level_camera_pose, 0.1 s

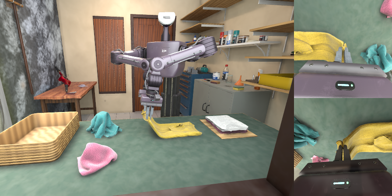R -4 320 887, -10 96 -27, 98 13 13, 4. L 11 320 769, -14 99 6, -98 -13 -14, 7. Base. Camera 453, 0 27 96, 100 0 0
R499580472490596473598513513004 L503580442486599506402487486007 B500500500

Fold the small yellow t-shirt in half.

R498580472491596473598513513000 L502580442486599505402487486008 B495506500
